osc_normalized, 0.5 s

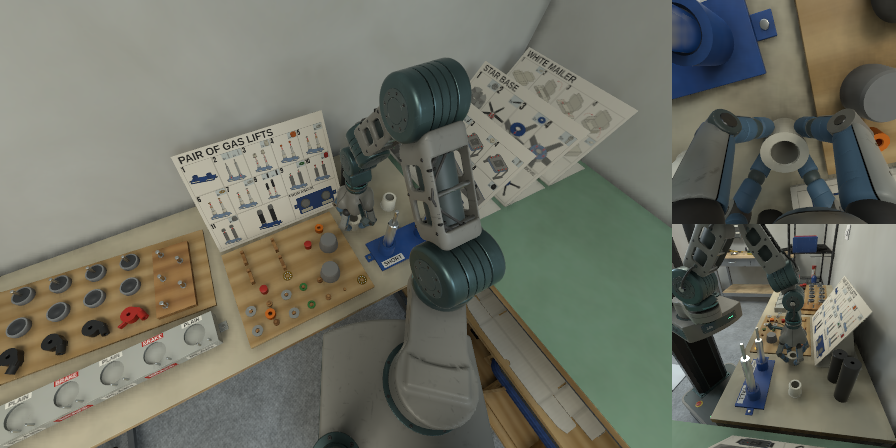R 517 118 35, 0 -1 -100, 53 85 -1, 39, tips 0 -28 157, 29 0 157, 0 30 157, -29 0 157. Base. Head 1 57. Camera 10 164 788, 55 1 -84, 2 -100 0

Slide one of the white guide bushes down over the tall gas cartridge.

[-0.007, -0.035, 0.326, 0.000, 0.000, 0.000, 0.70, 0.000, 0.000, 0.000, 0.000, 0.000, 0.000, 0.000, 0.000, 0.000, 0.000, 0.000, 0.000, 0.000, 0.000, 0.000, 0.000, 0.000]
